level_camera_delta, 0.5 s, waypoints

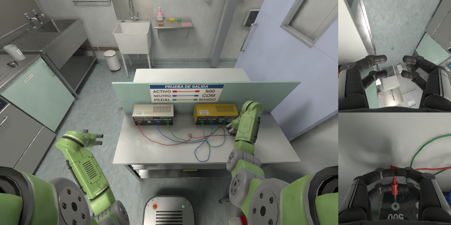R 431 766 422, 0 100 0, -100 0 -2, 0, tips 19 -4 127, 18 5 128, -18 11 128, -18 -12 128. L -433 645 320, -31 82 48, -95 -31 -8, 30, tips 18 23 131, 18 -23 130, -18 -23 131, -18 23 131. Base. Head 0 52. Camera 805, 0 79 61, 100 0 0

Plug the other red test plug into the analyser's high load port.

R498501509498501500501t500520484i500469471m500468474r500532475 L500500500500500500501t500500500i500501500m500500500r500500500 B500500500
